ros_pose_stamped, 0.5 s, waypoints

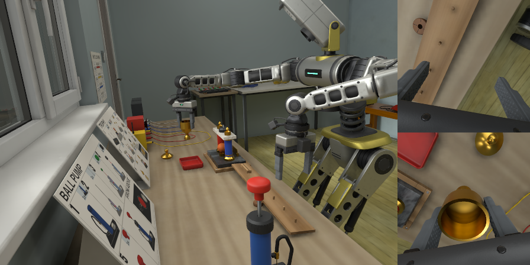R 598 -283 144, 0 0 -100, 75 -66 0, 58. L 361 315 100, 7 -2 -100, -97 -23 -6, 97. Base. Camera 767 1084 463, -16 -95 -25, -98 18 -8
right_pose: {position: {x: 0.5980, y: -0.2827, z: 0.1437}, orientation: {x: 0.911, y: 0.411, z: 0.001, w: 0.002}}
right_gripper: {position: 0.0581}
left_pose: {position: {x: 0.3613, y: 0.3147, z: 0.0999}, orientation: {x: -0.784, y: 0.620, z: -0.032, w: 0.014}}
left_gripper: {position: 0.0968}
base: {forward: 0.0000, left: 0.0000, turn_left: 0.000}

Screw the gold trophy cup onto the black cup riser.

right_pose: {position: {x: 0.5238, y: -0.1930, z: 0.2594}, orientation: {x: 0.747, y: 0.665, z: 0.001, w: -0.001}}
right_gripper: {position: 0.0479}
